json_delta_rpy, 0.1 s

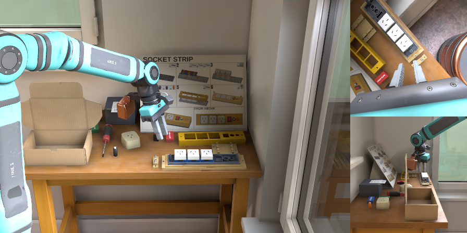R 639 -51 105, 8 -27 -96, -98 -21 -3, 25. Base. Camera -410 -989 918, 68 57 -47, 64 -77 0

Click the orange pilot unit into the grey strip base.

{"arm": {"position": {"x": -2.1, "y": 19.6, "z": 4.0}, "rotation": {"roll": 1.5, "pitch": 0.0, "yaw": -6.8}}}
